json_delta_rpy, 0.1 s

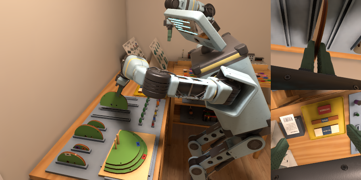R 352 -251 395, 0 0 -100, 0 100 0, 110. L 605 153 143, 38 3 -93, 5 100 5, 7. Base. Camera 288 1016 635, 21 -86 -46, -97 -23 -2

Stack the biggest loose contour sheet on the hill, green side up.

{"left": {"position": {"x": -3.6, "y": 11.7, "z": 4.0}, "rotation": {"roll": 2.3, "pitch": -1.6, "yaw": -2.4}, "grip": 0.00}}
